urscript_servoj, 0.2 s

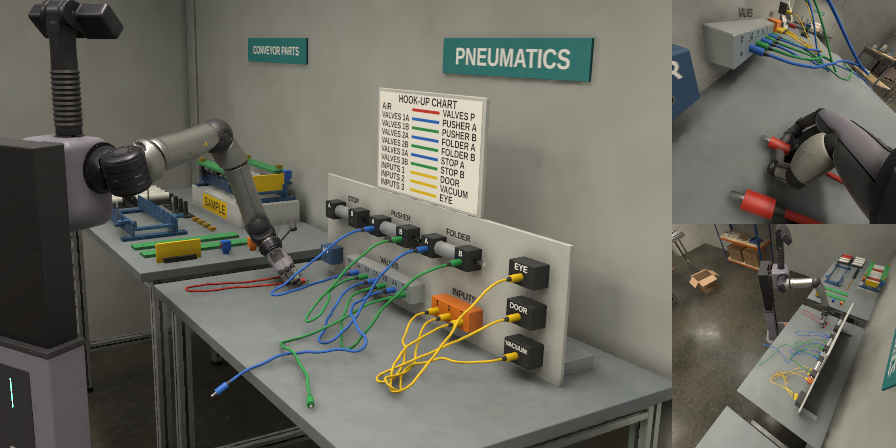R joints 107 8 -4 84 115 51 13, 480 -365 849, 34 -36 -87, -73 -69 0, 2, tips 14 27 90, 15 48 92, 5 36 54, -8 34 49. Torso joints 825. Base. Camera -1214 -1454 1488, 84 49 -23, 50 -87 1
servoj([1.8736, 0.1320, -0.0709, 1.4664, 2.0147, 0.8863, 0.2341])
rq_move(248)
set_thumb([0.014, 0.027, 0.090])
set_index([0.015, 0.048, 0.092])
set_middle([0.005, 0.036, 0.054])
set_ring([-0.008, 0.034, 0.049])
set_torso([0.825])
set_base([0.000, 0.000, 0.0000])

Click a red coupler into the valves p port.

servoj([1.8779, 0.1319, -0.0711, 1.4693, 2.0149, 0.8870, 0.2333])
rq_move(254)
set_thumb([0.016, 0.039, 0.085])
set_index([0.018, 0.036, 0.085])
set_middle([0.005, 0.037, 0.053])
set_ring([-0.008, 0.035, 0.048])
set_base([0.000, 0.000, 0.0006])
